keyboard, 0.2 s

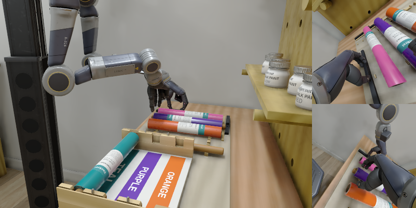R 1 301 948, 2 100 4, 29 -4 95, 49, tips 15 15 124, 24 79 126, 6 79 125, -10 40 66, -21 39 59. L 107 358 1092, 2 100 -4, -98 3 21, 38, tips 15 -21 124, 24 -78 126, 6 -70 125, -10 -43 55, -22 -42 50. Base. Camera 395, 1 29 96, 100 -2 0

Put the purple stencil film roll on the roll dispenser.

R> d43 s5 x1 L> x16
